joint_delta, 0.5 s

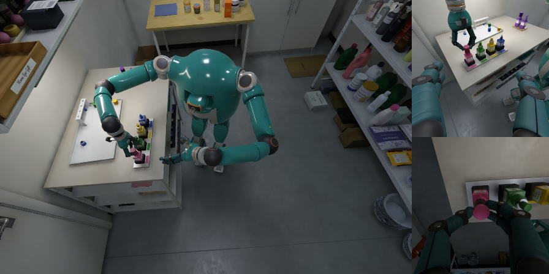R joints 81 67 -54 99 92 -98 -152, 486 -256 989, 0 1 -100, -93 -37 0, 19, tips 0 -19 145, 12 17 146, -12 18 146. L joints 71 47 -34 96 -62 70 -140, 458 -6 1097, -16 -87 -47, -97 22 -8, 126, tips 0 75 145, 12 -74 147, -12 -74 147. Torso joints 467. Base. Camera 793 305 1874, -48 -21 -85, -32 95 -5

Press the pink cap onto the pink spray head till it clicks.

R493498498500494507499484t500527487i500479490m500478490 L501499500499500500500500 B500500500
